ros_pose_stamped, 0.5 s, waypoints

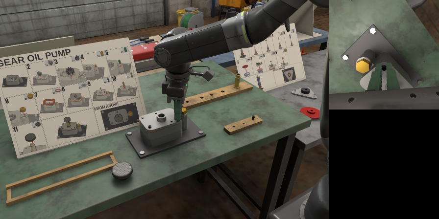R 476 221 930, 0 0 -100, -77 64 0, 8. Camera -122 593 1401, 74 -40 -54, -49 -87 -3
pose: {position: {x: 0.4758, y: 0.2206, z: 0.9303}, orientation: {x: 0.422, y: -0.906, z: 0.001, w: 0.002}}
gripper: {position: 0.0084}

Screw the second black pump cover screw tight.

pose: {position: {x: 0.4758, y: 0.2207, z: 0.9303}, orientation: {x: 0.438, y: -0.899, z: 0.002, w: 0.002}}
gripper: {position: 0.0234}
